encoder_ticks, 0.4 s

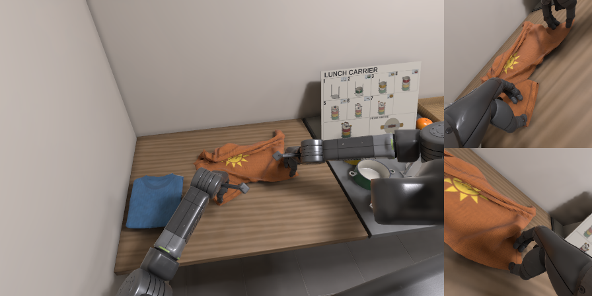R joints 83 38 -108 87 43 -56 86, 577 -215 16, 0 0 -100, 97 -24 0, 30, tips 15 24 125, 23 69 125, 6 68 125, -10 40 66, -21 39 60. L joints 45 21 -50 87 34 -65 18, 550 65 15, 0 0 -100, -88 47 0, 30, tips 15 -24 124, 24 -69 125, 6 -69 125, -10 -40 66, -22 -40 60. Torso joints 304. Base. Camera 26 193 764, 70 -18 -69, -29 -96 -4
2994,2478,814,3036,2537,1409,3023,30,15,24,125,23,69,125,6,68,125,-10,40,66,-21,39,60,2559,2292,1479,3033,2435,1303,2251,30,15,-24,124,24,-69,125,6,-69,125,-10,-40,66,-22,-40,60,304,0,0,2048

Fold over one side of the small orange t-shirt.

2990,2477,813,3033,2539,1412,3022,31,15,24,124,24,70,125,6,70,125,-10,40,66,-21,39,60,2557,2291,1477,3028,2435,1306,2249,11,16,-38,121,23,-63,124,6,-63,123,-10,-40,63,-21,-40,58,304,0,0,2048
